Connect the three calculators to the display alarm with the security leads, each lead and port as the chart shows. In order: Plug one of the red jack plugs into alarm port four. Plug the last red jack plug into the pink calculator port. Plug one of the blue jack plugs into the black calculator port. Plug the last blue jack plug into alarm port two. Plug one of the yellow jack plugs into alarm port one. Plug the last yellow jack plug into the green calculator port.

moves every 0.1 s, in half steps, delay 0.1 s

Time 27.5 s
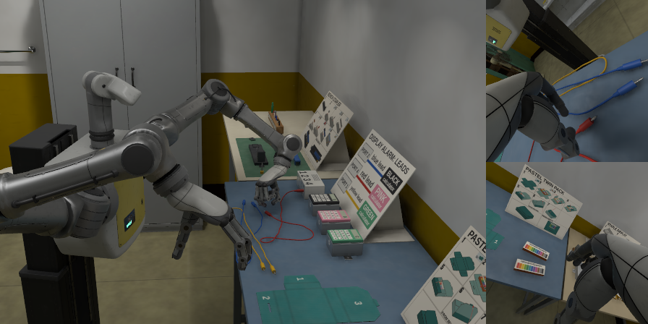C521 R487628462500600500599500485104t509490633i525612635m506613635r489613631e382602443 L527712686513597479585500552009t517468623i518431624m507453580r489456571e473621725

L499540497
L499534494
L499526497
L498516499
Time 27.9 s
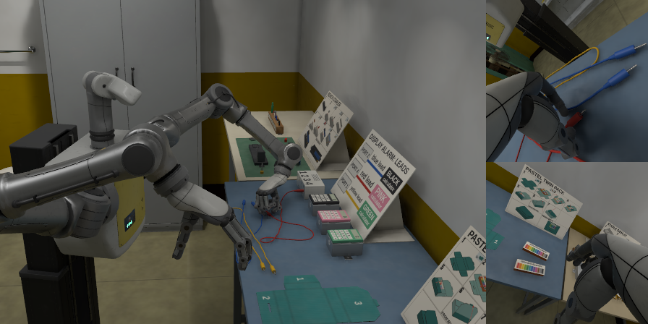C521 R487628462500600500599500485104t509490633i525612635m506613635r489613631e382602443 L528720686513597479585500552009t517468623i518431624m507453580r489456571e476624724

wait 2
Lt500499500
L499504502i500499501
hold
Lt500496500i500503501
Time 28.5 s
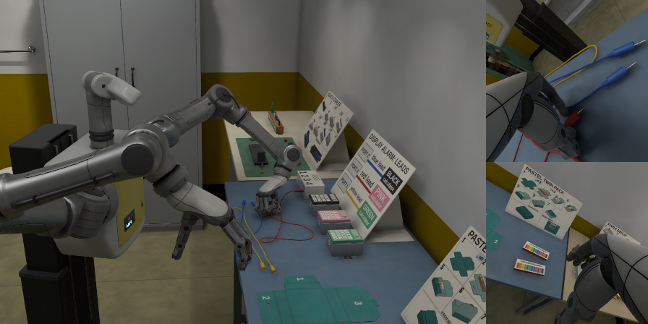C521 R487628462500600500599500485104t509490633i525612635m506613635r489613631e382602443 L528721686513597479585500552009t517468622i518431623m507453580r489456571e477625724

Lt501495500i500504501
Lt501495500
Lt501495500i501504501
Lt501495500i501504501
